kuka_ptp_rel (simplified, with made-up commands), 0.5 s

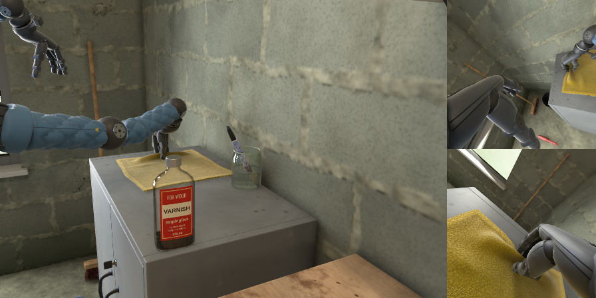R joints 76 20 -13 31 52 -80 -59, 714 -331 19, 2 2 -100, 67 74 3, 15, tips 16 29 124, 25 61 125, 6 61 125, -14 58 121. L joints 127 4 -80 83 -98 98 -102, 495 -58 325, 0 0 -100, -100 0 0, 96, tips 17 13 122, 29 -106 123, 6 -107 125, -18 -107 121. Torso joints 324. Camera -504 -958 448, 91 29 -29, 31 -95 2

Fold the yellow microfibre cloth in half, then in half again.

R: PTP_REL {A1 -2.65, A2 2.31, A3 0.81, A4 7.46, A5 0.71, A6 -3.79, A7 2.85}
R: GRIP(0.0)
R: SET_thumb({thumb_x 0.2, thumb_y 9.2, thumb_z -0.2})
R: SET_index({index_x -0.8, index_y -9.6, index_z -0.3})
R: SET_middle({middle_x 0.0, middle_y -7.9, middle_z -0.3})
R: SET_ring({ring_x -0.3, ring_y -8.3, ring_z 0.0})
L: PTP_REL {A1 0.04, A2 0.01, A3 0.03, A4 0.09, A5 0.02, A6 0.04, A7 0.08}
